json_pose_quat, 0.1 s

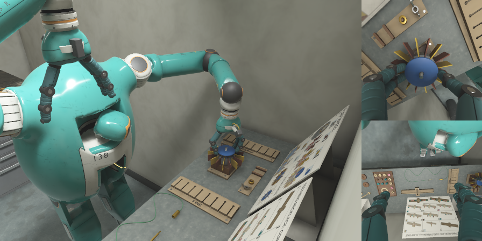R 270 -140 436, 0 1 -100, 0 100 1, 126, tips 0 -75 146, 12 74 147, -12 74 147. L 384 330 91, -3 3 -100, -60 -80 0, 61, tips 0 40 145, 12 -38 147, -12 -39 147. Base. Camera 742 -399 660, -54 69 -48, 79 61 -2
{"right": {"position": [0.270, -0.140, 0.436], "rotation": [0.001, 0.001, 1.000, 0.003], "gripper": 0.126, "thumb": [0.000, -0.075, 0.146], "index": [0.012, 0.074, 0.147], "middle": [-0.012, 0.074, 0.147]}, "left": {"position": [0.384, 0.330, 0.091], "rotation": [0.008, -0.949, 0.314, 0.017], "gripper": 0.061, "thumb": [0.000, 0.040, 0.145], "index": [0.012, -0.038, 0.147], "middle": [-0.012, -0.039, 0.147]}, "base": [0.000, 0.000, 0.000]}

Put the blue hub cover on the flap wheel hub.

{"left": {"position": [0.384, 0.330, 0.089], "gripper": 0.046, "thumb": [0.000, 0.031, 0.145], "index": [0.012, -0.032, 0.146], "middle": [-0.012, -0.032, 0.146]}}
